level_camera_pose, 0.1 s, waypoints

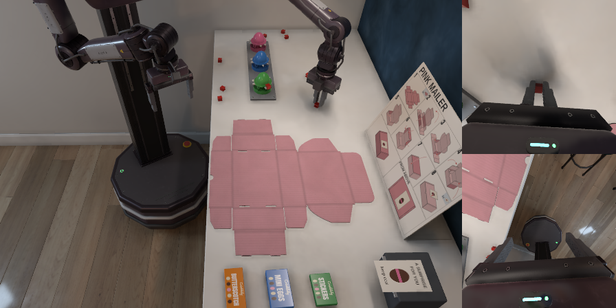R -185 713 845, 0 100 0, -86 0 -50, 110. L 323 871 1022, 0 100 0, 74 0 -67, 15. Base. Camera 1698, 0 75 66, 100 1 0
R454678461500600500414500450110 L581718506500600500574500433015 B500500500

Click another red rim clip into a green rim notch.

L578711508500600500574500433000
